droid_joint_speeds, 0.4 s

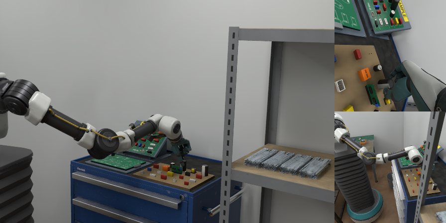R joints 36 42 60 42 -60 -42, 561 -608 40, 12 -32 -94, 97 24 4, 17, tips 15 23 124, 15 66 126, 6 44 74, -10 40 66, -21 38 59. Torso joints 452. Base. Camera -1174 -1110 590, 93 31 -18, 32 -95 3

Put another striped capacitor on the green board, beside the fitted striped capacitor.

[0.01, 0.00, -0.01, 0.00, 0.00, -0.01, 0.99, 0.003, 0.016, -0.002, 0.002, -0.013, -0.004, 0.000, 0.001, -0.007, 0.000, 0.000, -0.007, 0.002, 0.002, -0.006, 0.000, 0.000, 0.000, 0.000]
